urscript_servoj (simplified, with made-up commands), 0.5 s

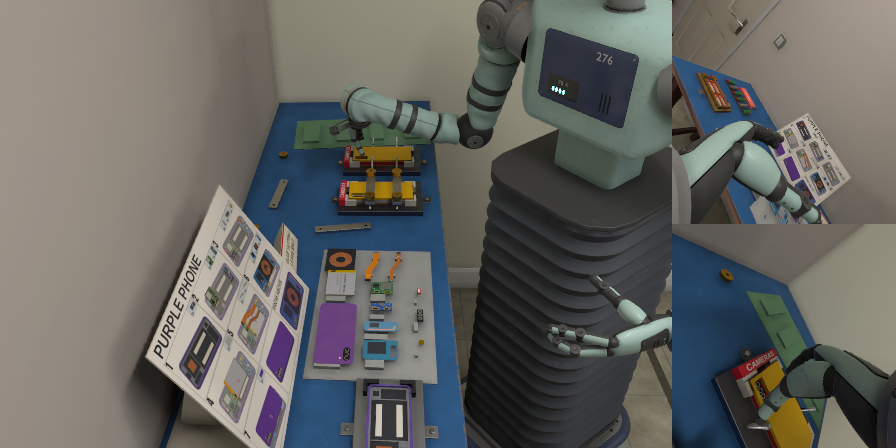R joints -6 12 38 111 27 -140 114, 172 -560 892, -17 6 -98, -39 -92 1, 34, tips 16 7 103, 13 71 95, 6 36 62. L joints 9 89 -38 112 30 30 131, 418 292 1108, 17 -98 6, -94 -15 29, 81, tips 13 10 103, 18 -89 104, 3 -89 105. Torso joints 357. Base. Camera 984 622 1688, -42 -69 -59, -83 55 -5
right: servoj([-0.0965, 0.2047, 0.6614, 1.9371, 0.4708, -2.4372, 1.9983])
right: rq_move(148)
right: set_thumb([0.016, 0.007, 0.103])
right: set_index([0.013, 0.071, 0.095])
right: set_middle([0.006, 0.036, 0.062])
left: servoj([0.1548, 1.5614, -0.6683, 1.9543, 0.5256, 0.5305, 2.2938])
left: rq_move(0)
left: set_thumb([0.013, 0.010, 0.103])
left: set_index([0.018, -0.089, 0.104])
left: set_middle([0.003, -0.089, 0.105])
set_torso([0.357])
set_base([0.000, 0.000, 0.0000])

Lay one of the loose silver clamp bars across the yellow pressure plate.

right: servoj([-0.0490, 0.4486, 0.4099, 1.7832, 0.5319, -2.1149, 1.8048])
right: rq_move(175)
right: set_thumb([0.013, 0.013, 0.091])
right: set_index([0.013, 0.062, 0.092])
left: servoj([0.1534, 1.5623, -0.6669, 1.9555, 0.5268, 0.5306, 2.2927])
set_base([0.000, 0.000, 0.0003])
